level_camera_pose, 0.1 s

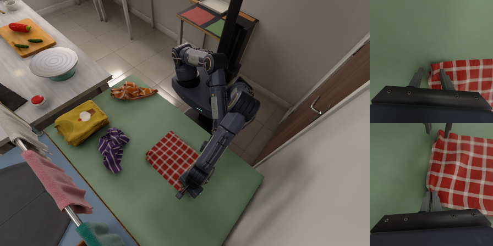R 180 924 307, -20 89 -42, -90 0 44, 4. L 73 915 160, -13 98 -11, -65 -1 76, 42. Base. Camera 1747, 6 86 51, 100 -7 0
R545731327480589458410500544004 L518729290487598489435499576042 B500500500

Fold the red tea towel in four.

R545731327480589458410500544002 L517726291487599489435500576042
